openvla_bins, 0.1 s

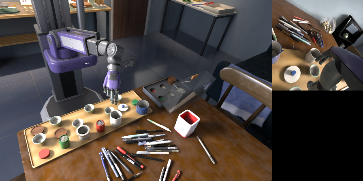R -107 33 851, -10 76 65, -4 65 -76, 60, tips 15 10 122, 24 85 123, 7 85 123, -8 32 79, -18 32 71. Base. Camera 682, 10 -76 -64

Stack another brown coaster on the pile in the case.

110 135 116 127 130 130 164 128 128 128 128 128 128 128 128 128 128 128 128 128 128 128 128 128 128
